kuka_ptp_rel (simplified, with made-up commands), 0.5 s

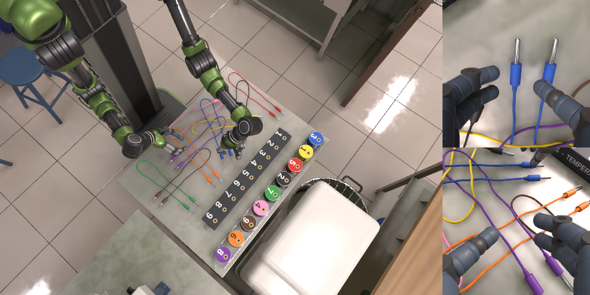R joints 10 -18 121 54 -107 19, 422 -111 82, 61 51 -61, 75 -62 23, 36, tips 0 -27 146, 12 26 147, -12 26 147. L joints -15 31 66 40 -106 81, 595 15 42, 0 0 -100, -53 -85 0, 35, tips 0 27 145, 12 -26 147, -12 -25 147. Torso joints 623. Base. Camera 855 -362 1369, -21 26 -94, 76 65 1

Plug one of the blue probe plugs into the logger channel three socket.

R: PTP_REL {A1 -10.82, A2 4.93, A3 -7.19, A4 -0.79, A5 6.18, A6 4.46}
R: GRIP(36.4)
L: GRIP(35.4)
